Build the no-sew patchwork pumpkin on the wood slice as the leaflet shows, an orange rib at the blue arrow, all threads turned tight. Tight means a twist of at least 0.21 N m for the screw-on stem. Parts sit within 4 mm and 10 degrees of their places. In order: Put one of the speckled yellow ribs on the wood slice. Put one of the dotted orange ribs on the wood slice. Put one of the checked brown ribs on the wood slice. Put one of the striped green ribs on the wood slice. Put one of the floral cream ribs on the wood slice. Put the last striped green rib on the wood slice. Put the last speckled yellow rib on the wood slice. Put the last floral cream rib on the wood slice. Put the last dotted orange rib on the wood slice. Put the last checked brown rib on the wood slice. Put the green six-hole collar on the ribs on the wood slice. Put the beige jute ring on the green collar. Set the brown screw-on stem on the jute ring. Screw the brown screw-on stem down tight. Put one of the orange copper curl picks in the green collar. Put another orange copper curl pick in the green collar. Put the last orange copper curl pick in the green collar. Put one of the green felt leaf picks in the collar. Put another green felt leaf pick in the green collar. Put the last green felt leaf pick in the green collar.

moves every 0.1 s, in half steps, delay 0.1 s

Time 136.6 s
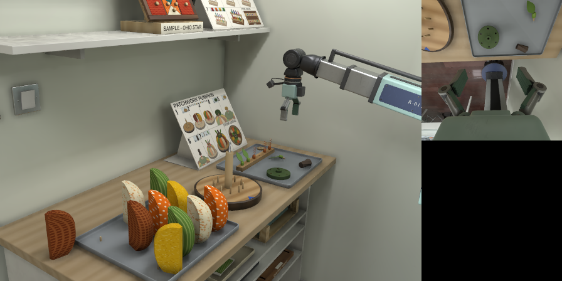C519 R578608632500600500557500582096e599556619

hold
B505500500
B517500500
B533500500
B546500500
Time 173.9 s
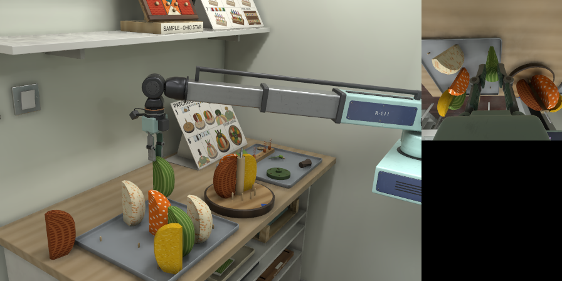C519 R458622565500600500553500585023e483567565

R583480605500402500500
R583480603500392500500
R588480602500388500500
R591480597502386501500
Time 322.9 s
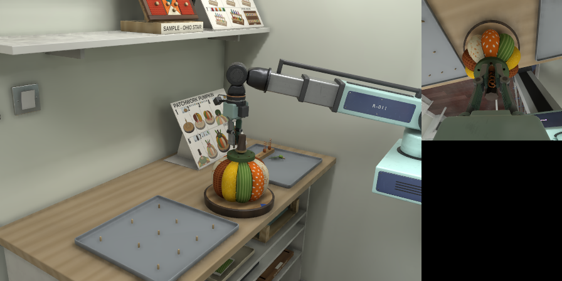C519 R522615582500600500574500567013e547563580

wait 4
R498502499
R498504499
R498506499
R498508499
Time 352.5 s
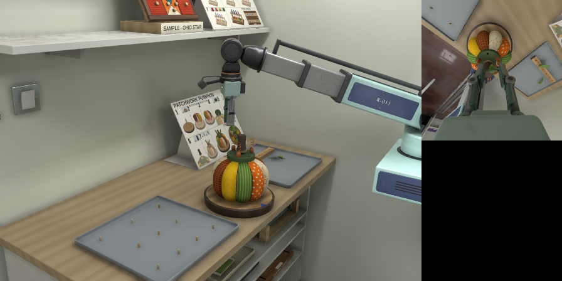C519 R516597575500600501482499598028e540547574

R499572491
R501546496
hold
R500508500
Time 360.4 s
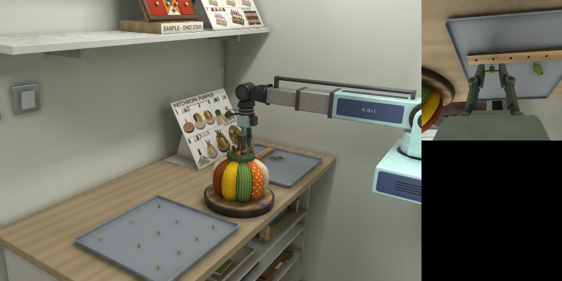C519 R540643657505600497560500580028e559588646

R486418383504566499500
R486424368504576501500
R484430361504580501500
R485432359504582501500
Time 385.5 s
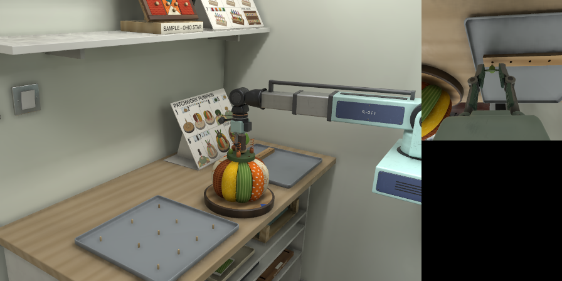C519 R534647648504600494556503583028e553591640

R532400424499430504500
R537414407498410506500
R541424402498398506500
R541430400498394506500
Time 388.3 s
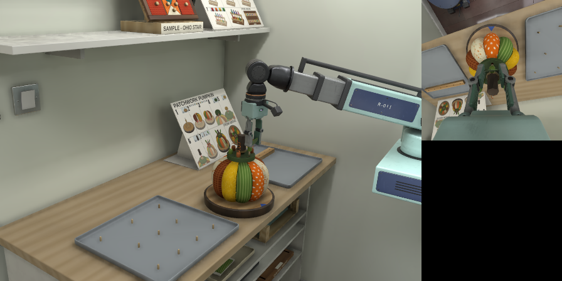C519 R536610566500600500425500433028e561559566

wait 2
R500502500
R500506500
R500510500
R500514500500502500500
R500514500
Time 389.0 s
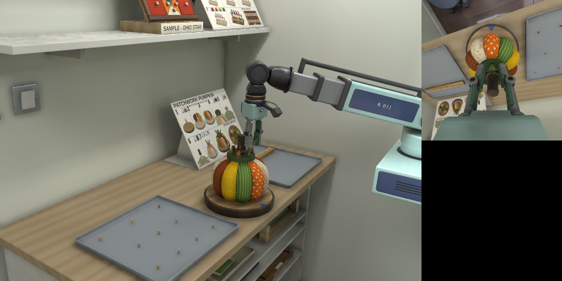C519 R536611566500600500425500433028e561560566

R500514500
R499514502
R499514502
R497512501
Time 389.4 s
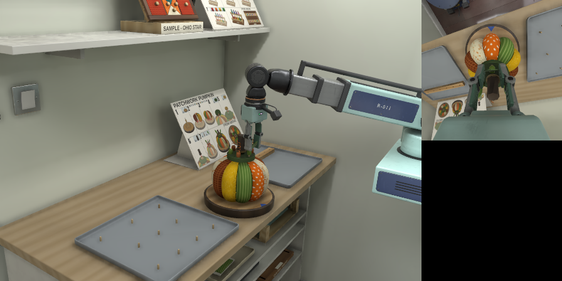C519 R536614566500600500425500434029e561561566

R497512501
hold
R499506502
R500504500499500502510
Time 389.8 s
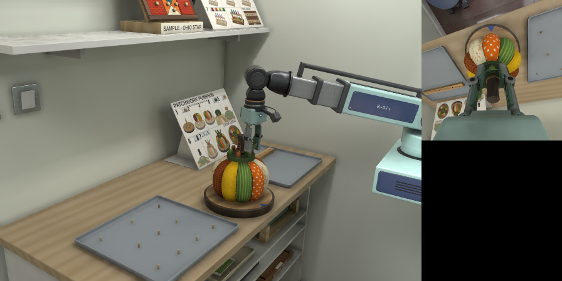C519 R536615566500600500425500434029e561563566

R500504500500500500509
hold
R500504500500500500500
hold
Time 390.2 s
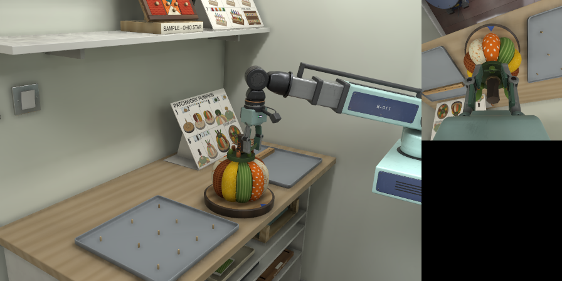C519 R536615566500600500425500434038e561563566

hold
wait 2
R500480500
R499456502
R501426511500506500500
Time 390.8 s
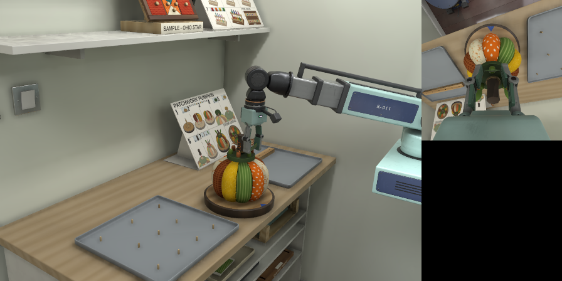C519 R536615566500600500425500434038e561563566

R503410524500516500540
R509416553500542500540
R515434582500568500540
R518454606501590498540
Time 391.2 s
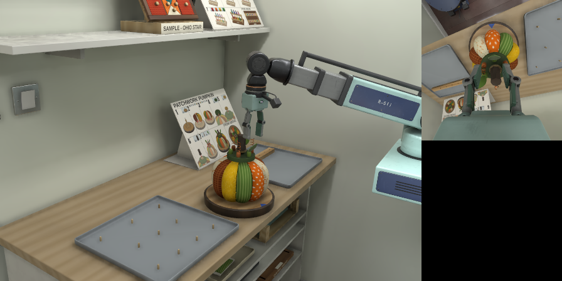C519 R537603569499600500420499441053e561553569

R520468619501600498519
R521476624501604498500
R521480622500602500500
R520482613500594500500
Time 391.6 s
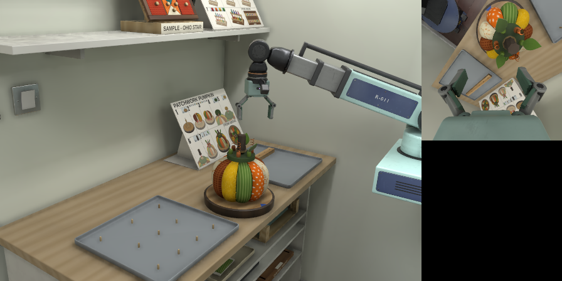C519 R540596587500600500401500488096e563547584

R519484602500580500500
R514486584501558498500
R512490564503536499500
R507494540
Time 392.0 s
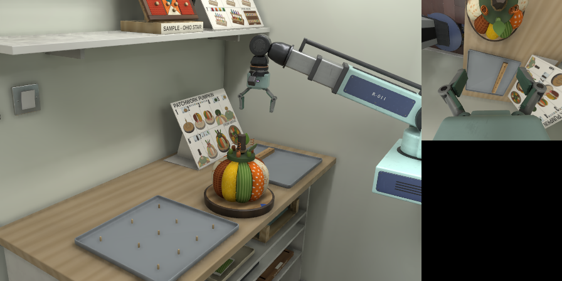C519 R543593604500600499406500534096e565545598

hold
R501500509500502500500
hold
R500500500
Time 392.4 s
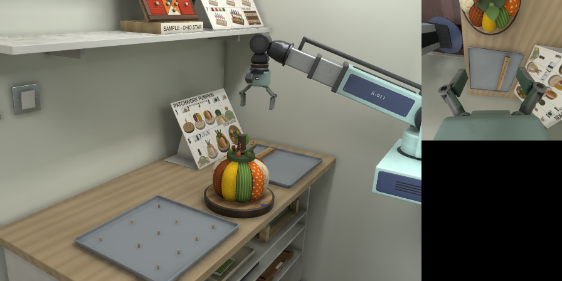C519 R543593609500600500409500541096e566544602

hold
hold
R500500500
hold
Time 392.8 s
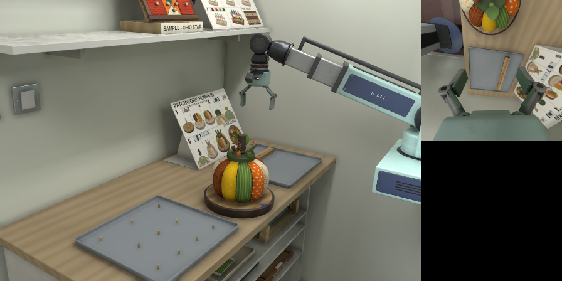C519 R543593609500600500409500541096e566544602

hold
hold
hold
hold
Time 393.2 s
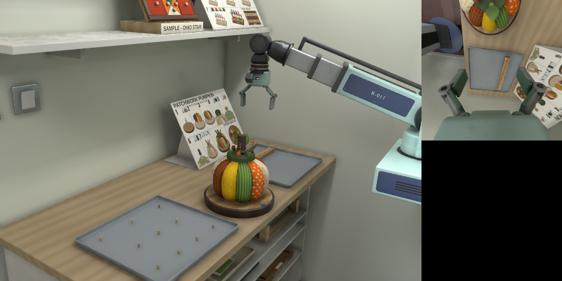C519 R543593609500600500409500541096e566544602

done
